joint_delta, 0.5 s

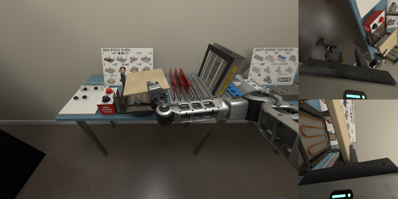R joints 68 35 -96 115 -24 -76 1, 546 -71 1062, 99 12 -4, 3 12 99, 10. L joints 81 107 -64 112 -60 83 -137, 324 415 1135, 31 -40 -86, 48 -72 50, 43. Torso joints 465. Base. Head -8 42. Camera 124 -12 1345, 74 -10 -67, -14 -99 0

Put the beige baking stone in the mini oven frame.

R396417467358370514644490 L500502499501501499499500 B500500500 E500499
